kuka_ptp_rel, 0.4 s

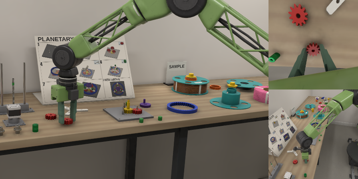R joints -10 53 72 0 55 29, 1028 174 10, 0 0 -100, -33 -95 0, 38. Torso joints 523. Base. Camera 184 1369 521, 42 -87 -25, -89 -45 6

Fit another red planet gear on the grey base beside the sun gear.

PTP_REL {A1 4.16, A2 -3.76, A3 6.24, A4 -0.16, A5 -2.51, A6 0.81}
GRIP(0.0)
